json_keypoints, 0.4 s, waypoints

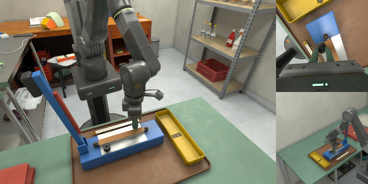R 526 45 94, 0 0 -100, 91 -42 0, 24. Base. Camera 928 -133 573, -73 35 -59, 44 90 -1
{"arm": {"points": [526.1, 44.9, 213.5, 506.0, 54.2, 93.6, 545.7, 35.6, 93.5]}, "base": [0.0, 0.0, 0.000]}

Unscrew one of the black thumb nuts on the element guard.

{"arm": {"points": [525.3, 44.9, 213.9, 508.8, 36.9, 94.0, 541.2, 52.3, 93.9]}, "base": [0.2, 0.4, 0.000]}
